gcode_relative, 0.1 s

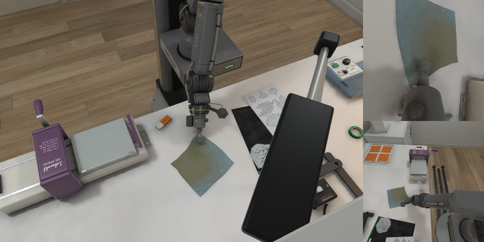R 525 -206 755, 68 -30 -67, 33 -69 64, 40. Base. Camera 908 -431 1535, -52 22 -83, 40 92 -1

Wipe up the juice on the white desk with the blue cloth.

G91 G1 X-1.1 Y-4.2 Z0.0 A0.0 B-0.1 C-0.5 S40.0
